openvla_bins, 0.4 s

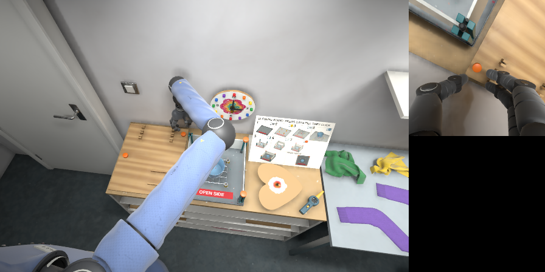R -132 -63 1450, -3 51 86, -95 26 -19, 37, tips 0 -31 177, 15 29 178, -15 29 178. Base. Camera 1312, 0 -53 -85

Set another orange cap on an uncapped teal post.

128 149 163 129 129 128 59 128 129 128 128 126 128 128 126 128 128 128 128
